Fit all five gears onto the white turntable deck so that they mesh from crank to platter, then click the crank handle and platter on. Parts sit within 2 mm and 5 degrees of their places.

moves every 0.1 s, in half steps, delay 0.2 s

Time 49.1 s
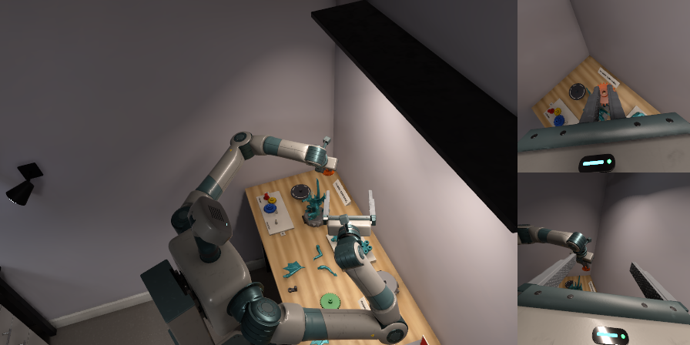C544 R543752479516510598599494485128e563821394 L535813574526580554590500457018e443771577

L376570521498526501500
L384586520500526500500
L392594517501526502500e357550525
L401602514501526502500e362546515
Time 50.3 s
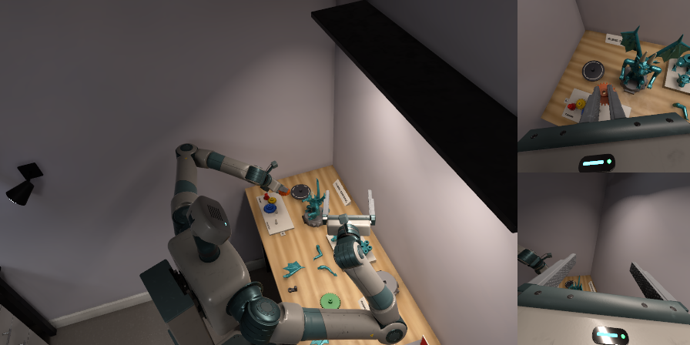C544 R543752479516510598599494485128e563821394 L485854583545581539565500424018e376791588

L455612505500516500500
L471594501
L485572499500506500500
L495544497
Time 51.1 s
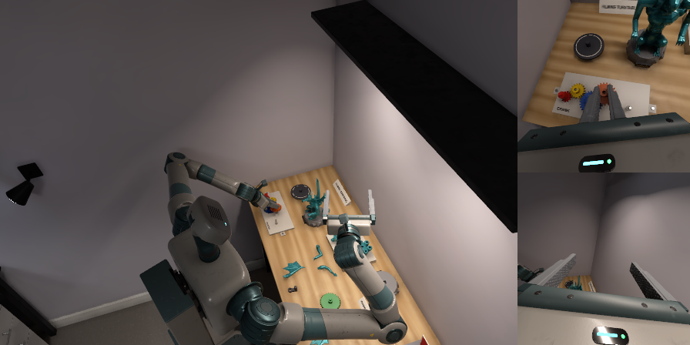C544 R543752479516510598599494485128e563821394 L474884584550581532555500416018e364798584

hold
hold
hold
L501496496
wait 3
L501498497
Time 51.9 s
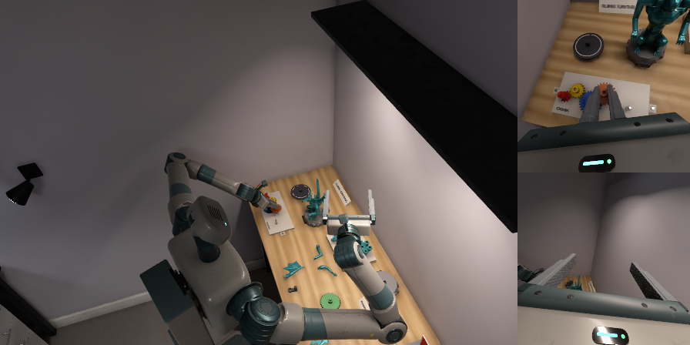C544 R543752479516510598599494485128e563821394 L474884584550581532555500416018e364799584

L501500497
L501502497
L499506498
L499510498
L499512498
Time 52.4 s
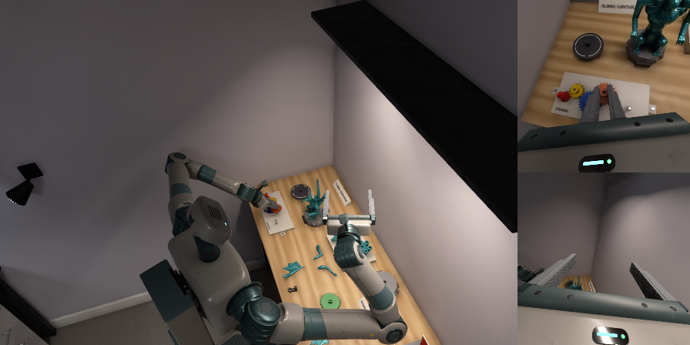C544 R543752479516510598599494485128e563821394 L474884584550581532555500416018e364799584

L499512498
L499512498
L501512496
L501512496
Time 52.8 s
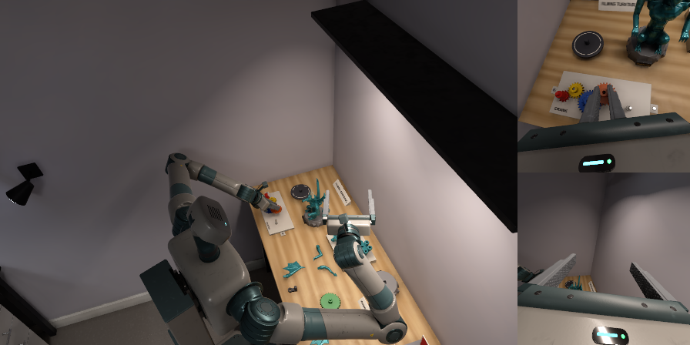C544 R543752479516510598599494485128e563821394 L474886584549581532555500416018e365800584

L501512496
L501514496
L501512496
L501508496
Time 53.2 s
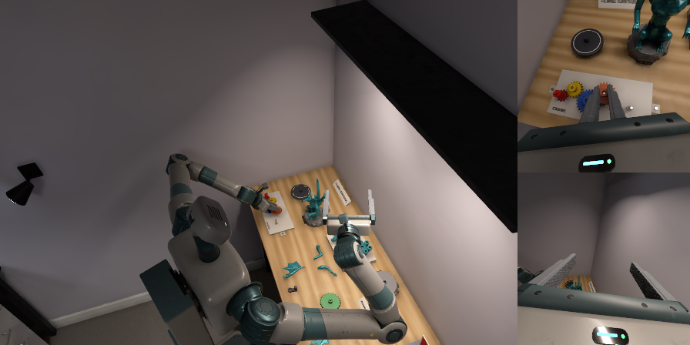C544 R543752479516510598599494485128e563821394 L474889584549581533555500416018e365801584

hold
hold
L499498498500500500500
hold
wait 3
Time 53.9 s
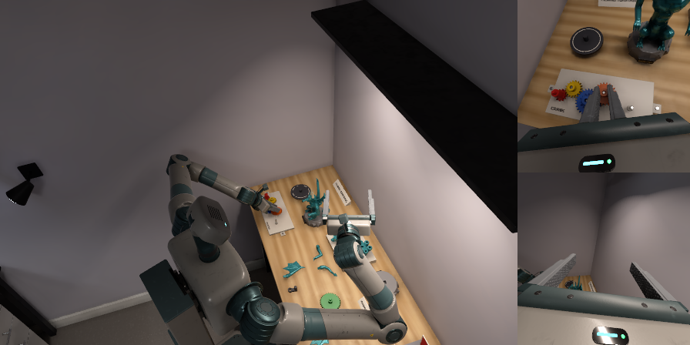C544 R543752479516510598599494485128e563821394 L474890584549581533555500416018e366802584

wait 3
L499498498500500500515
hold
L501500496
L501478496500502500500
L502446493
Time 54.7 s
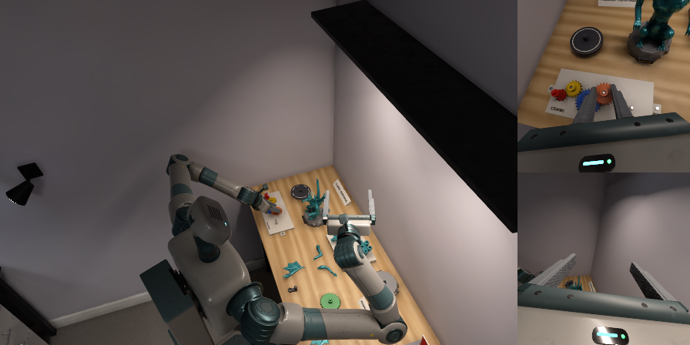C544 R543752479516510598599494485128e563821394 L474890584549581533555500416033e366802584

L514416480500504500500
L534404457501508502500
L558416428499512503500
L576440405497514505500e594502521
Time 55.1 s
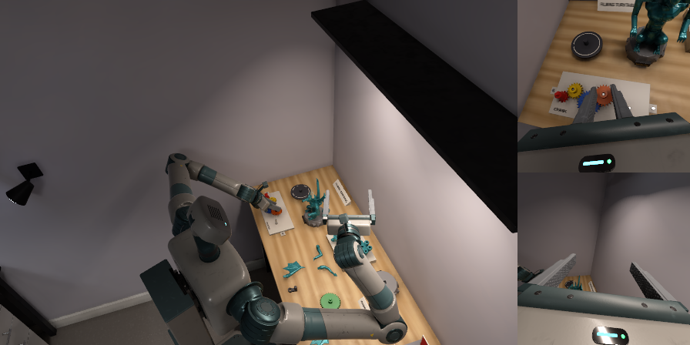C544 R543752479516510598599494485128e563821394 L475884583550581532554500416033e364799584

L586466391497516505500
L588482384497518505500
L586492378497518505500
L581494376497520505500e639526500
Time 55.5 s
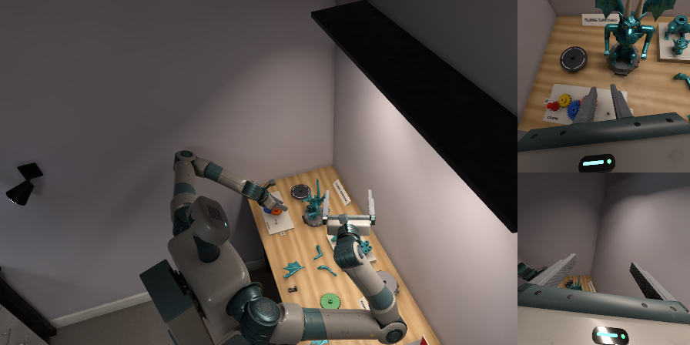C544 R543752479516510598599494485128e563821394 L485873571550582528548500412033e376799587

L577496371497520505500e643524492
L572498368497520505500e641520486
L567498366497520505500
L562500363498522507500
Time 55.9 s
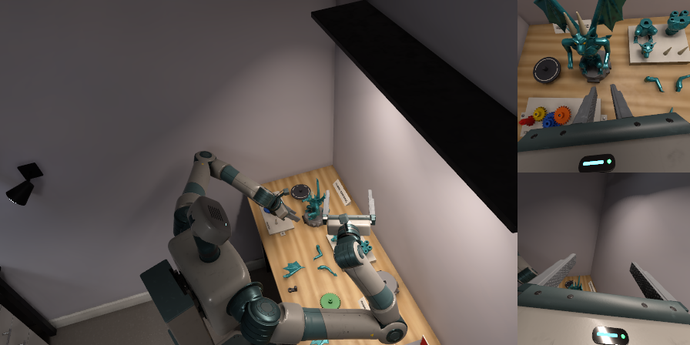C544 R543752479516510598599494485128e563821394 L499872551550584521538500408033e398804587

L555502361498522507500e635524463
L550504359498522507500e635522455
L543506357497520505500e630522448
L536506355499520504500e629524438
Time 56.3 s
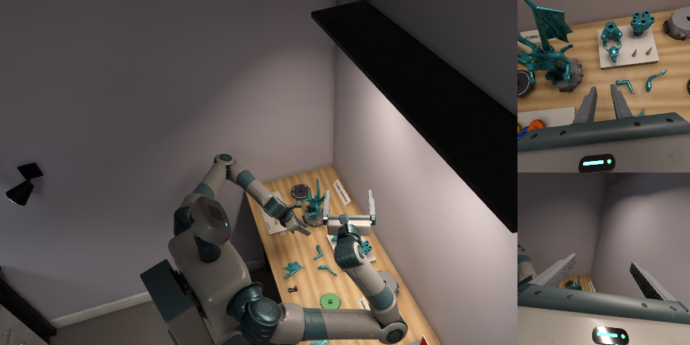C544 R543752479516510598599494485128e563821394 L510872530549586514527500404033e421808583

L529508353500520506500e623526433
L522508353500522506500e618526424
L516510353498520507500e610526421
L512510353497520505500e604526414
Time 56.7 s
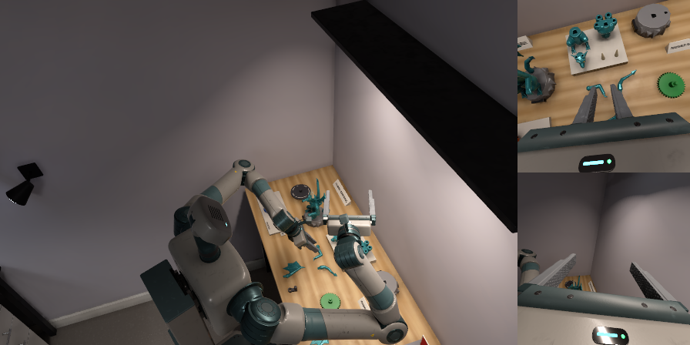C544 R543752479516510598599494485128e563821394 L517874507548587508516501401033e442811574

L507512352499518504500e602528407
L501514354499518504500e595528400
L501518358499516504500e586530399
L501524365499514504500e576532399
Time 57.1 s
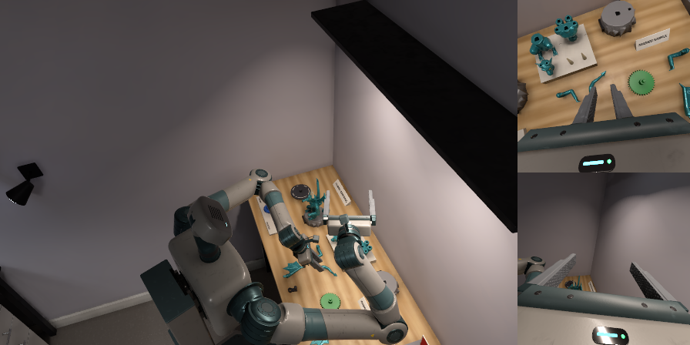C544 R543752479516510598599494485128e563821394 L520876483545589503505501400033e460816561

L507534388499512504500
L512542422
L513538456
L506526481
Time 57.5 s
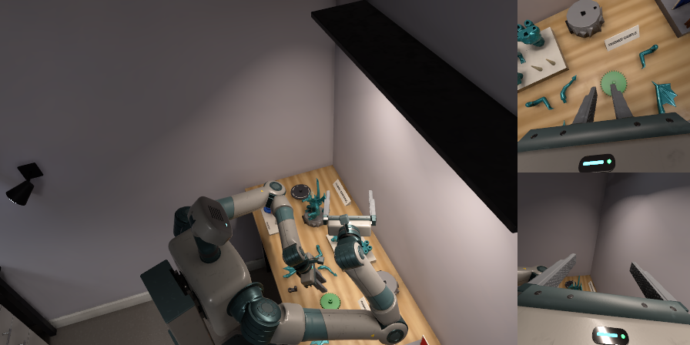C544 R543752479516510598599494485128e563821394 L521880461543590499497501400033e474821544

L502510493499502498500
hold
hold
hold
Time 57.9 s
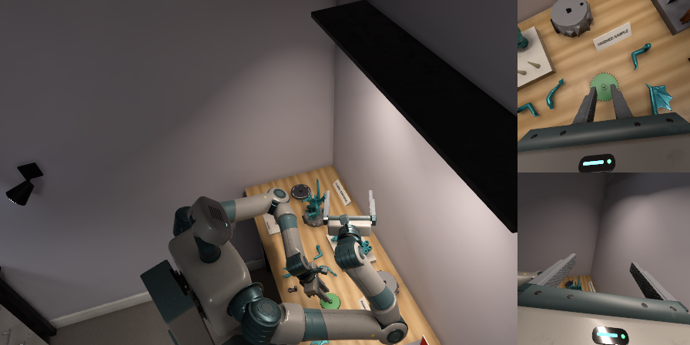C544 R543752479516510598599494485128e563821394 L523885456542591499495501400033e476824539

hold
hold
L495498504
hold
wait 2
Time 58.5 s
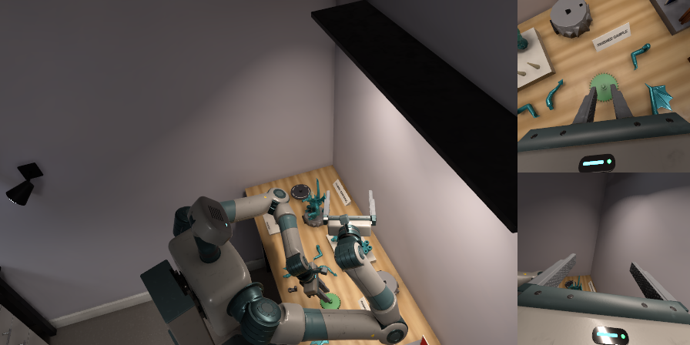C544 R543752479516510598599494485128e563821394 L523885456543590498495501400033e475824539

hold
L504516501
L513534500
L519548500
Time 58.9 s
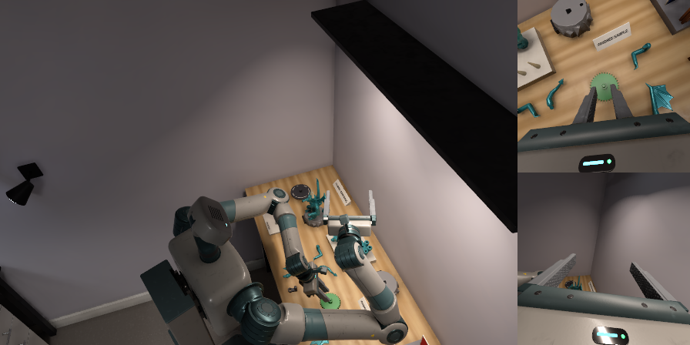C544 R543752479516510598599494485128e563821394 L523885456543590498495501400033e475824540

L521550499
L519542500
L515534499
L508520499
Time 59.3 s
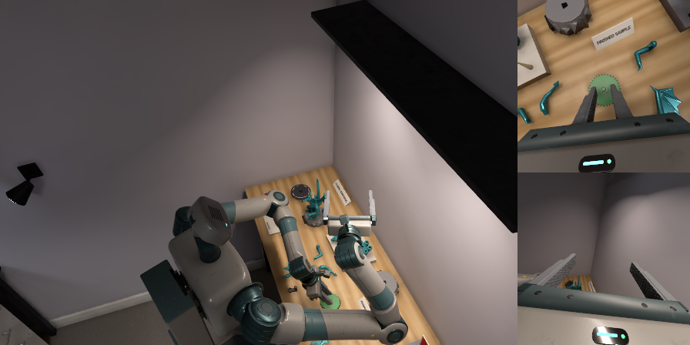C544 R543752479516510598599494485128e563821394 L526892456542591498495501400033e474828538

hold
hold
hold
L498498501500500500468
